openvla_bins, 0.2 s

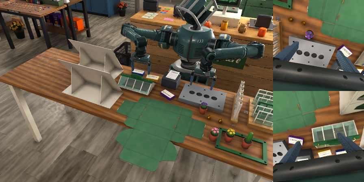R 29 -135 1373, 2 78 63, -92 -24 32, 105. L 392 -34 1242, 0 78 63, -92 -25 31, 109. Base. Camera 960, 0 -79 -62

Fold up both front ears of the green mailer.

124 148 135 134 130 125 150 127 149 135 134 130 125 162 128 128 128
